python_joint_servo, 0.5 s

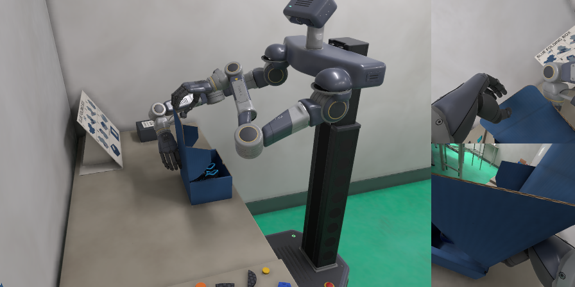R joints 23 69 -73 44 108 -82 -70, 562 -90 75, -20 11 -97, 5 99 10, 31, tips 15 23 125, 21 70 125, 4 70 125, -12 70 122, -27 72 109. L joints -1 75 -62 100 6 -102 61, 537 -59 336, 53 -1 -85, -85 6 -53, 32, tips 14 -23 125, 21 -70 125, 4 -71 125, -13 -70 121, -27 -73 109. Torso joints 588. Base. Camera 747 1167 816, -24 -86 -46, -96 28 -2
right.servo_j([0.402, 1.212, -1.279, 0.761, 1.883, -1.423, -1.222])
right.gripper.move(0.031)
right.move_thumb(0.015, 0.023, 0.125)
right.move_index(0.021, 0.070, 0.125)
right.move_middle(0.004, 0.070, 0.125)
right.move_ring(-0.012, 0.070, 0.122)
right.move_little(-0.027, 0.072, 0.109)
left.servo_j([-0.021, 1.309, -1.079, 1.745, 0.104, -1.776, 1.066])
left.gripper.move(0.032)
left.move_thumb(0.014, -0.023, 0.125)
left.move_index(0.021, -0.070, 0.125)
left.move_middle(0.004, -0.071, 0.125)
left.move_ring(-0.013, -0.070, 0.121)
left.move_little(-0.027, -0.073, 0.109)
torso.move(0.588)
base.move(0.000, 0.000, 0.000)

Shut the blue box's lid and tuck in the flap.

right.servo_j([0.396, 1.214, -1.278, 0.759, 1.885, -1.435, -1.231])
right.gripper.move(0.056)
right.move_thumb(0.015, 0.007, 0.125)
right.move_index(0.021, 0.086, 0.125)
right.move_middle(0.004, 0.087, 0.125)
right.move_ring(-0.012, 0.087, 0.122)
right.move_little(-0.027, 0.088, 0.109)
left.servo_j([0.002, 1.264, -1.118, 1.727, 0.068, -1.719, 1.098])
left.gripper.move(0.021)
left.move_thumb(0.015, -0.029, 0.125)
left.move_index(0.021, -0.065, 0.125)
left.move_middle(0.004, -0.067, 0.125)
left.move_ring(-0.013, -0.066, 0.121)
left.move_little(-0.027, -0.068, 0.109)
